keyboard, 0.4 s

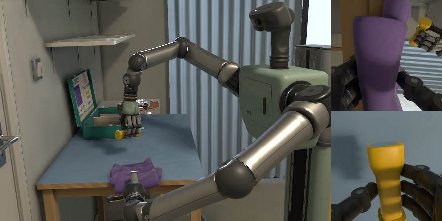R -183 455 1468, -13 99 0, 64 9 -76, 23, tips 0 -19 143, 23 22 146, 0 22 146, -23 23 147. L -133 568 1196, -9 4 100, 0 -100 4, 19, tips 0 20 145, 23 -17 147, 0 -16 147, -23 -27 147. Base. Camera 1352, -1 24 97, 100 3 0

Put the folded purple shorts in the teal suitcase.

R> x15 L> r3 k1 x14 thumb 0 -5 0 index 0 5 0 middle 0 5 0 ring 0 -4 0
